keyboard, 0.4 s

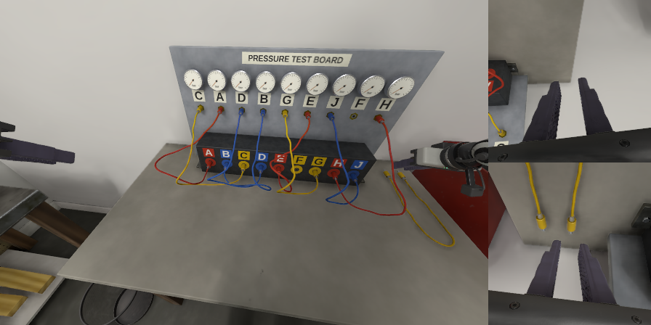R 573 405 430, 14 77 63, -98 0 22, 26. L -394 222 262, -4 77 64, -100 0 -6, 26. Base. Head -4 42. Camera 486, 0 67 74, 100 0 0

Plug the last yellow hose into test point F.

R> f8 w1
